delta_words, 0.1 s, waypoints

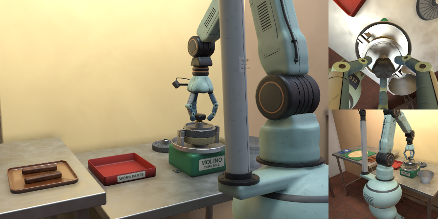R 131 234 1170, 0 100 0, 70 0 71, 57, tips 0 -36 146, 32 18 146, -32 19 147. Base. Camera 1232, 0 18 98, 100 -1 0

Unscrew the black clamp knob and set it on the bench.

R right 0 cw 42 close 3t500502500i498499500m503499500 B500500500
